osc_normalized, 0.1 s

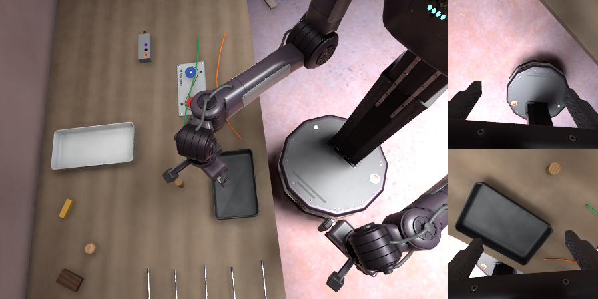R 515 -210 971, 0 0 -100, 0 -100 0, 110. L 416 155 972, 0 0 -100, 0 -100 0, 110. Base. Camera 574 11 1759, -15 -28 -95, -73 68 -9

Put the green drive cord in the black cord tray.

[-0.021, -0.034, -0.005, -0.002, 0.004, -0.042, -0.27, 0.000, 0.000, 0.000, 0.000, 0.000, 0.000, -1.00, 0.000, 0.000, 0.000]
